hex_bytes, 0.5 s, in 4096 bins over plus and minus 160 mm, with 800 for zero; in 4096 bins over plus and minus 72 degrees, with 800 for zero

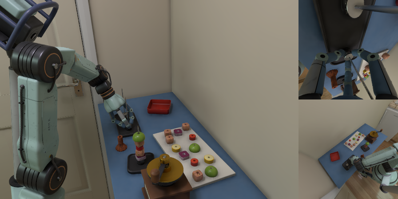R -127 571 930, 44 89 -11, 87 -45 -21, 22, tips 0 -19 147, 17 9 147, -17 9 147. Base. Camera 605, -2 44 90, 100 5 0

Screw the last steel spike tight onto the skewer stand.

7FE8078048077CD859D0D8007568378CE880866737863852800800800
